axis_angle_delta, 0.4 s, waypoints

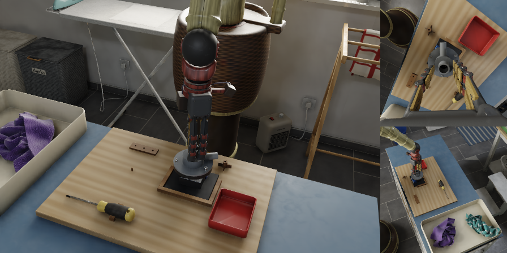R 607 166 156, 0 0 -100, 78 62 0, 52. Camera 1292 459 759, -74 -33 -59, -44 90 4

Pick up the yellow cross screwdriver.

position: 4.8 -1.6 2.3; rotation: -0.74 -0.10 -0.67 12.0; gripper: 4.6
